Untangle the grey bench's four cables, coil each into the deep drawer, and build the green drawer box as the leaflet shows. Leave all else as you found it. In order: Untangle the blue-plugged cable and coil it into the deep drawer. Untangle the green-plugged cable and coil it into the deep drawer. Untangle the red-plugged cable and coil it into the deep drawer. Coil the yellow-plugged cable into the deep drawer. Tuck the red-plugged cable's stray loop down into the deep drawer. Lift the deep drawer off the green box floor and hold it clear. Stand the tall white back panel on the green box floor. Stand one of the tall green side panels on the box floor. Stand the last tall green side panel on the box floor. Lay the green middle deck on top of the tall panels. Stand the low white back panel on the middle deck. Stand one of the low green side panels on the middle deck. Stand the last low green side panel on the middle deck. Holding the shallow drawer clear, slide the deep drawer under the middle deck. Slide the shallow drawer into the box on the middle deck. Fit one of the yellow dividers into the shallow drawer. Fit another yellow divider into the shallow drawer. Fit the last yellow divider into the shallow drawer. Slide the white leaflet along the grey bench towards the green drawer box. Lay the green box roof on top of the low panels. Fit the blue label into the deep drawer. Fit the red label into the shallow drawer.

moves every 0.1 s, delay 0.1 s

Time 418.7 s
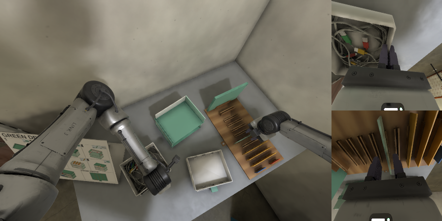C566 R606687299500600500544500410030e623589238 L492683248500600500557500418002e441610306 E517566

R500506500500500499487
R500513500e495505504
R499518499e494508504
R500518500501500500500e494510504
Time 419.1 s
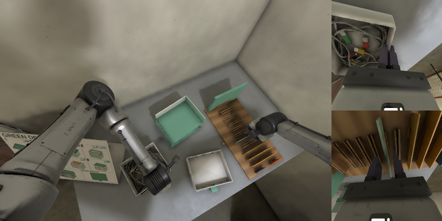C566 R605689300500600500544499410028e620589240 L490682250500600500557500418002e439609308 E517566

R500516500
R500513500
R500507500
hold
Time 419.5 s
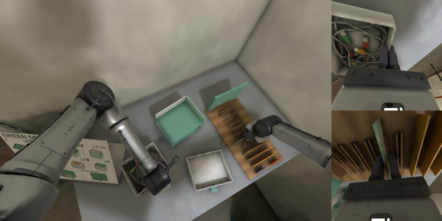C566 R605696300500600500544500410017e618594241 L490682250500600500557500418002e439609308 E517566

hold
R500500500500500500483
R500500500
hold
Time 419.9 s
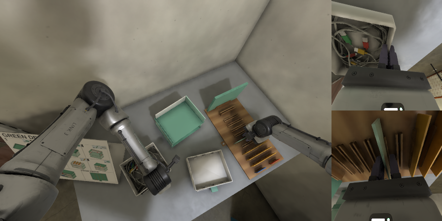C566 R605696300500600500544500410017e617594241 L490682250500600500557500418002e439609308 E517566

hold
hold
hold
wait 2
R500488501
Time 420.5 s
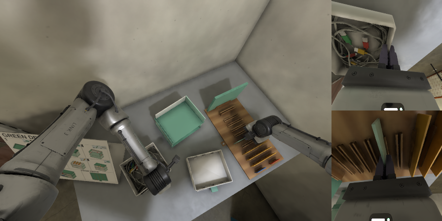C566 R605696300500600500544500410003e617594241 L490682250500600500557500418002e439609308 E517566

R499476500500501500500
R492469493500503500500
R482470485499506501500
R471479476499510501500e511483489
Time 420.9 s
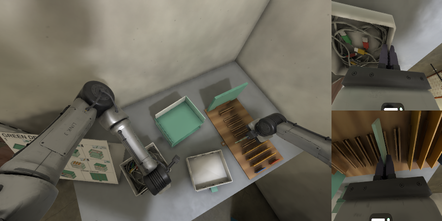C566 R603687299501600501542500409003e621588239 L490682250501600500557500418002e439609308 E517566

R464488470500513500500e508489491
R459493470500515500500e504495495
R457493472499516500500
R454492478499516501500
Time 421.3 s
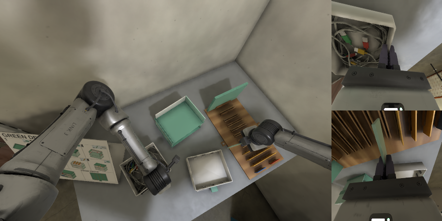C566 R588680287501600500525500403003e625583235 L490682250500600500557500418002e439609308 E517566

R452491483500517501500
R452491488500517500500
R453491492499517500500
R452492495499518500500e482509523
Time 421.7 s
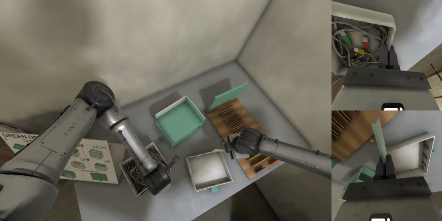C566 R568676279500600500500500400003e622586238 L490682250500600500557500418002e439609308 E517566

R452492497500518500500
R452491500500517500500
R453491502500517500500
R453491505500517500500
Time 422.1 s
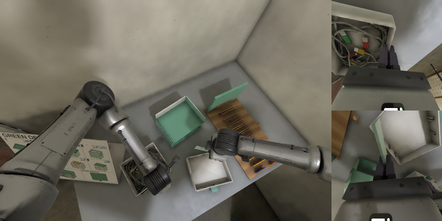C566 R547673278500600500474500404003e614590248 L490682250500600500557500418002e439609308 E517566

R452491507500517501500e468511526
R452491509500517501500e466509526
R453491513500517500500
R454492518500517500500
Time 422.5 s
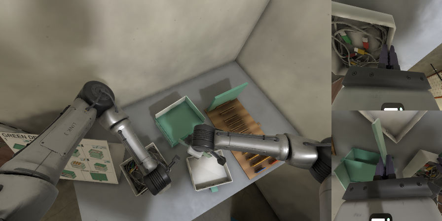C566 R526669281500600500449500414003e600595259 L490682250500600500557500418002e439609308 E517566

R455492523500517500500
R458492528501516500500
R461492531501514500500
R464493532500513500500e461499516
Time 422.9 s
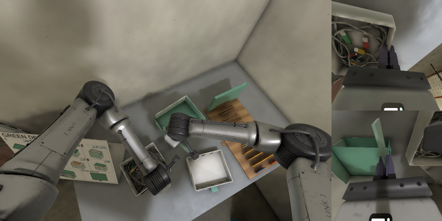C566 R508666289500600499430500429003e584600267 L492683248500600500557500418002e441610306 E517566

R469496530500512501500e464499513
R484506523501508501500
R498517514
R504520506500501500500
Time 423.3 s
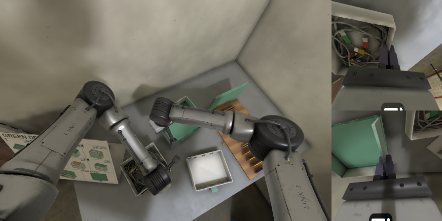C566 R494664303500600499418499442003e568600273 L490682250500600500557500418002e439609308 E517566

R503516502
R501509501
hold
hold
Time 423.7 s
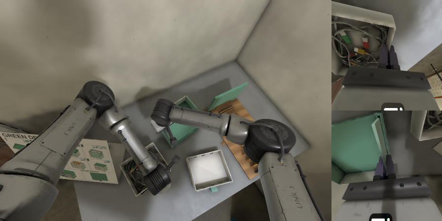C566 R495671305500600499418499443003e567603272 L490682250500600500557500418002e439609308 E517566

hold
hold
R501504500
R501509500501500499500
R501511500
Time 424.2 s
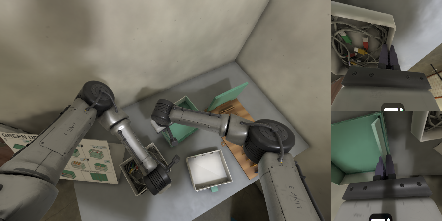C566 R495672305500600500418500443003e567604272 L490682250500600500557500418002e439609308 E517566

R500509500
R500506500
hold
hold
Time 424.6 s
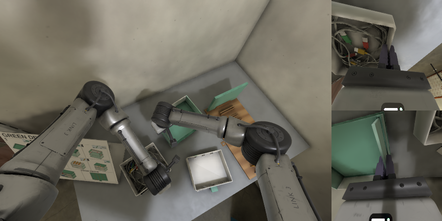C566 R495676305501600500418501443003e566606272 L490682250500600500557500418002e439609308 E517566

hold
hold
R500499500500500500516
hold
R500500501
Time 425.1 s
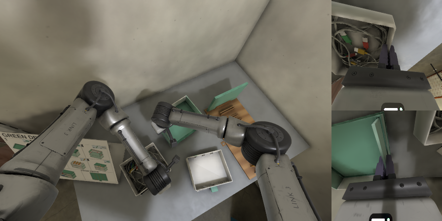C566 R495676305501600500418501443003e566606272 L490682250500600500557500418002e439609308 E517566

hold
hold
hold
R500496500
